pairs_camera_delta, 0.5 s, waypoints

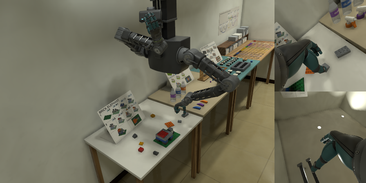R 53 -427 1207, -47 -86 -21, 7 19 -98, 96, tips 15 -12 123, 21 106 124, 4 106 125, -13 107 122. L 381 189 1831, 11 89 44, 67 26 -70, 52, tips 15 -13 125, 24 -80 125, 6 -80 125, -10 -41 66. Base. Camera 1862, -11 -89 -44

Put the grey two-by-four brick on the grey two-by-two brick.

R: position x=+0 y=+0 z=+0 thumb thumb_x=+0 thumb_y=+0 thumb_z=+0 | L: position x=+57 y=-17 z=+75 rotation rx=+0.1 ry=+1.5 rz=+0.8 grip=+1 thumb thumb_x=+0 thumb_y=+0 thumb_z=+0 index index_x=+0 index_y=-1 index_z=+0 middle middle_x=+0 middle_y=+0 middle_z=+0 ring ring_x=+0 ring_y=+0 ring_z=+0 | base forward=+0 left=+0 turn_left=+0.0
